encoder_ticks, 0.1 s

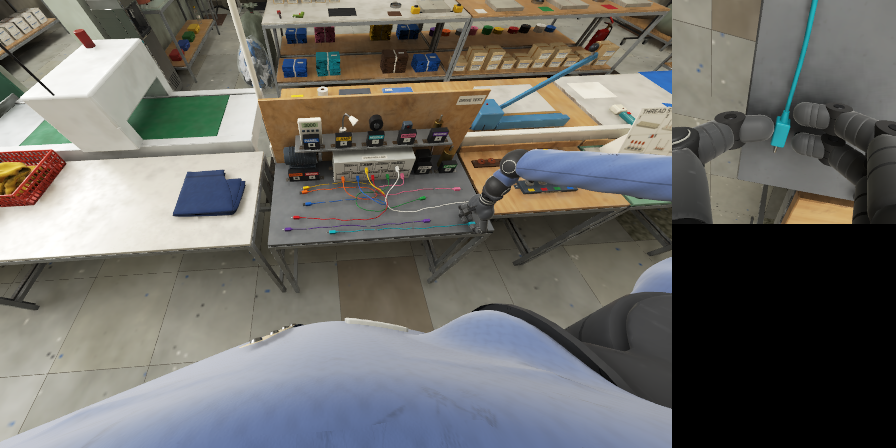R joints 76 69 -111 93 -58 -13 102, 614 -647 6, -1 -12 -99, 98 19 -3, 16, tips 0 -21 158, 15 17 159, -15 18 159. Torso joints 877. Base. Camera 124 -14 877, 52 -3 -85, -6 -100 -1
2907,2832,783,3102,1384,1900,3212,16,0,-21,158,15,17,159,-15,18,159,877,0,0,2048

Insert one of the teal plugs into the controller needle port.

2905,2831,784,3101,1387,1899,3212,10,0,-17,156,15,14,158,-15,14,158,877,0,0,2048
